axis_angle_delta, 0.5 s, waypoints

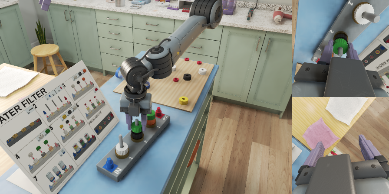R 429 -382 353, 46 -14 -88, -29 -96 0, 94. L 460 304 88, -1 0 -100, 66 -75 0, 38. Base. Camera 839 780 638, -54 -61 -58, -74 67 -1

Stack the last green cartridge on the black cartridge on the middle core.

right position: 0.0 0.0 0.0
left position: 0.0 0.0 -0.8; rotation: -0.52 -0.86 -0.03 0.2; gripper: 5.5
base: 0.0 0.0 0.0
